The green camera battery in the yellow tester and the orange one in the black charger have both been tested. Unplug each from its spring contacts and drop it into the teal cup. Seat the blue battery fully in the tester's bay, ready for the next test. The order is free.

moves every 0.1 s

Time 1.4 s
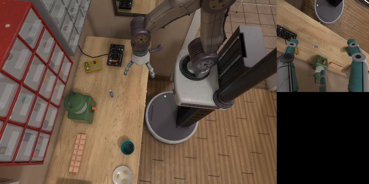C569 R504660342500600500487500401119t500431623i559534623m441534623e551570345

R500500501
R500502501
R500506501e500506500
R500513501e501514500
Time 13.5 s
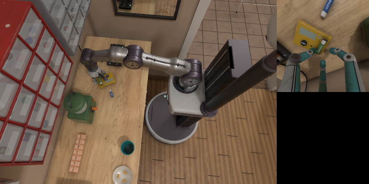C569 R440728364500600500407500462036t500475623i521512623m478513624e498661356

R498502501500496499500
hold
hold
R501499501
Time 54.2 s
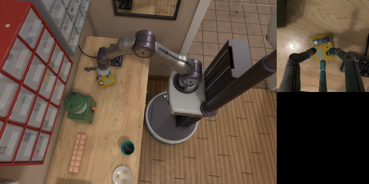C569 R449725367476597504528503596036t500475623i521512623m479512623e509638356

R515494504510468507500
R516498504511469507500
R516503505512470507500
R514508504511475507500
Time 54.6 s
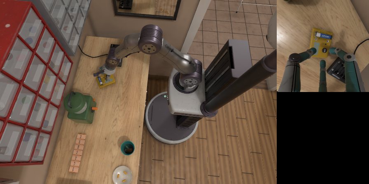C569 R455725368464593507486487598036t500475623i521512623m479512623e515631356

R510512503509483506500
R506511502505491504500
R503506502502496502500
hold
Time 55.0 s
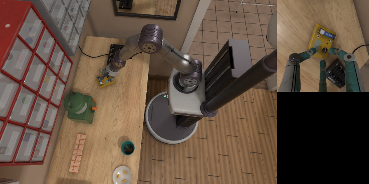C569 R456728369459591508475480595036t500475623i521512623m479512623e515631356

hold
hold
R498508501
R495516501
R496519501
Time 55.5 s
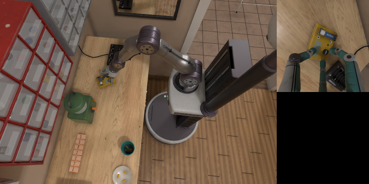C569 R455732369459591508475480595036t500475623i521512623m479512623e513633357

R498516501
R501512501
R501509501
R501506501
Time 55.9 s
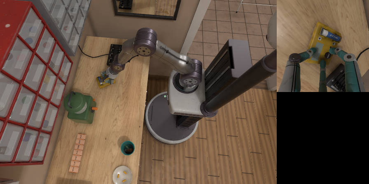C569 R455737369459591508475480595036t500476623i521512623m479512623e510637357

R500504501
R497503503
R492503506500501500500
R488503508m499501501
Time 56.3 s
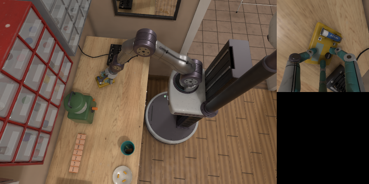C569 R453737370459591508476480595035t500476623i521512623m479512622e510638358

R486503510500501500500
R485503512500502500500t500498501
R484503513
R483503515500502500500
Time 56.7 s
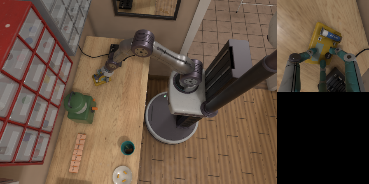C569 R447737373459591509478480596035t500476623i521512623m480512623e508641359

R483503516500502500500m498501502
R484503518500503501500t500498501
R485503519500503501500m497502502
R486504520500503500500t500498501
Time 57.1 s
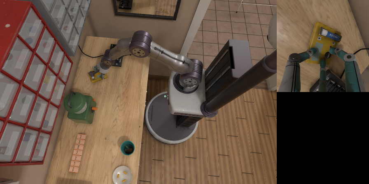C569 R441737379459591511482480596035t500476623i521512623m480511623e505646362

R487504521500503500500
R488504520500503500500m496503501
R489504520500503501500m495503501
R491504520500503500500
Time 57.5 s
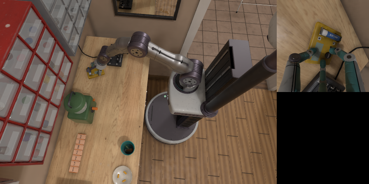C569 R436737386460591512486480597035t500476623i521512623m480512623e504651365

R492504520500503500500
R494504518m495503501
R496504516500502501500m495503502
R498504511t500497501
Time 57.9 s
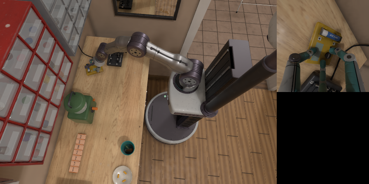C569 R434737392460591514489480597035t500476623i521512623m479512623e503654368

R499503507500501500500m495503502
R500499504m494503502
R500493503
R501484503
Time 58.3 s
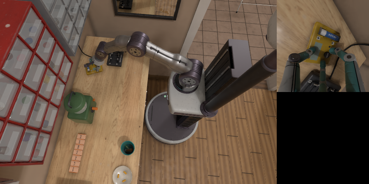C569 R434736393461591514489480597040t500473624i521512623m475514624e503654368

R501478502t500501500m499500500
R502483501t500502499m503498499
hold
Rm503498499
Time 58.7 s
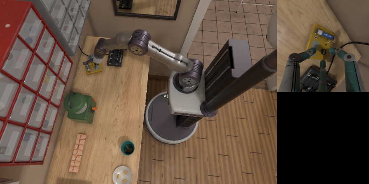C569 R434730393460591514489480597037t500475623i521512623m477513624e504651368

hold
hold
R504491499
R507482498
R513476496
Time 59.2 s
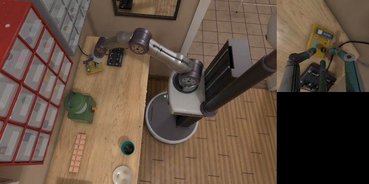C569 R435726392460591514489480597037t500475623i521512623m478513623e506648367

R519475495
R524476494
R525478493
R524482493
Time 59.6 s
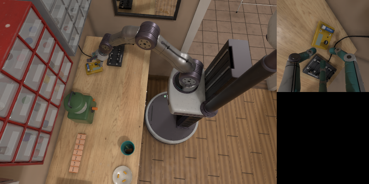C569 R444717389460591514489480597037t500475623i521512623m478513623e513636365

R521486494
R517490496
R513492497
R508495498
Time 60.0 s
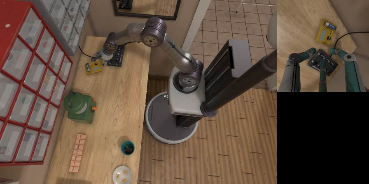C569 R450713387460591514489480597037t500475623i521512623m478513623e518630363

hold
hold
hold
R501500501
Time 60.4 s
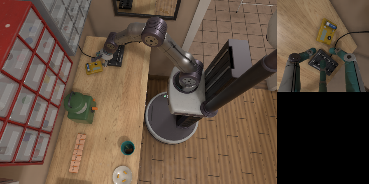C569 R450713387460591514489480597037t500475623i521512623m478513623e519629363

hold
hold
hold
hold
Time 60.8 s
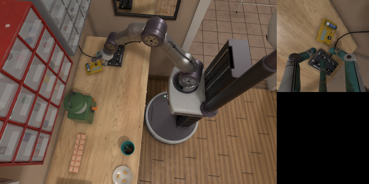C569 R451713387460591514489480597037t500475623i521512623m478513623e519629363

hold
hold
hold
hold
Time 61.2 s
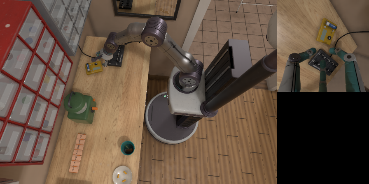C569 R451713387460591514489480597037t500475623i521512623m478513623e519629363

done
